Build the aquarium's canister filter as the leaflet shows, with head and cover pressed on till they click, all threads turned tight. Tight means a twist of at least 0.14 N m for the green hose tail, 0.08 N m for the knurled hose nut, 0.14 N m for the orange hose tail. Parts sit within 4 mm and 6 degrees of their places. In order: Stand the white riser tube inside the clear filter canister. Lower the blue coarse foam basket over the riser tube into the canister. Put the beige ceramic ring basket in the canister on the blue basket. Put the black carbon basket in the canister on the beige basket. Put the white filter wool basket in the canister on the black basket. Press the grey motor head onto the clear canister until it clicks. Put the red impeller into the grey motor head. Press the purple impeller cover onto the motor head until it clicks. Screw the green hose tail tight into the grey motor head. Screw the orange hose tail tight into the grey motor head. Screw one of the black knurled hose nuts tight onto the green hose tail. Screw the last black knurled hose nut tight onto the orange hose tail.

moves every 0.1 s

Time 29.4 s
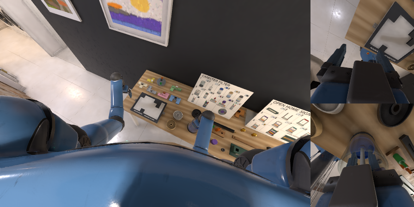C562 R585714312500600500589500545035e553650239 L433694371500600500599500488094e443642292

R500454500499500500505
R499454500
R496460500
R484469501 L500500500
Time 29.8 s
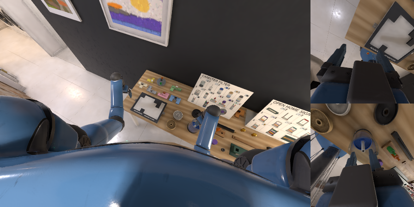C562 R584695312500600500589500545040e554650239 L433694371500600500599500488094e443642292

R470478503
R457494504
R450508506
R450522507
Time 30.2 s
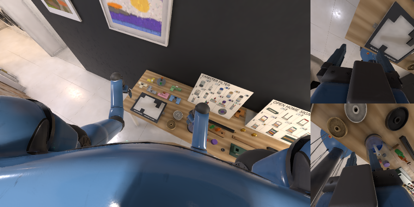C562 R565694314501600500589500545040e554650237 L433694371500600500599500488094e443642293

R454532507500501501500
R457538506
R459540506
R462541505
